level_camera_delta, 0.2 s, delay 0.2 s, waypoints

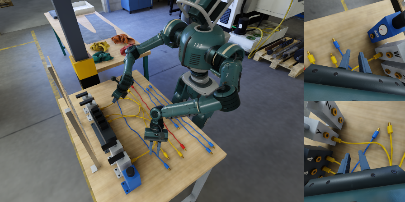R -259 780 812, -48 87 13, 41 8 91, 25. L -7 777 427, -10 86 -50, -99 -9 5, 25. Base. Camera 870, -2 70 71, 100 2 0

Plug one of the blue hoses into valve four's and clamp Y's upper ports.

R493503532504534497500 L518504496501468496500 B501500500
